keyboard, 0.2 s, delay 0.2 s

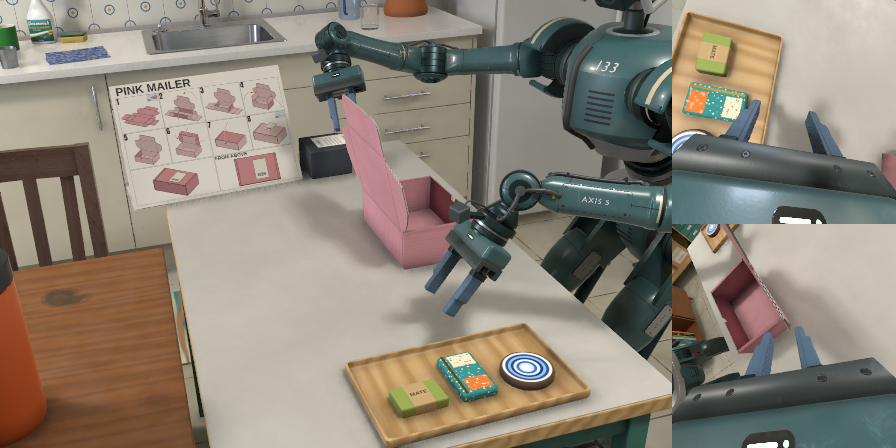R 0 513 1578, 12 76 -64, -97 23 9, 31. L 145 628 1023, -58 80 -16, -28 -1 96, 64. Base. Camera 1515, -2 43 90, 100 4 0

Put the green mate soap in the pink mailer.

R> a6 r6 s4 k2 q7 L> a10 f6 s44 k1 j2 z3
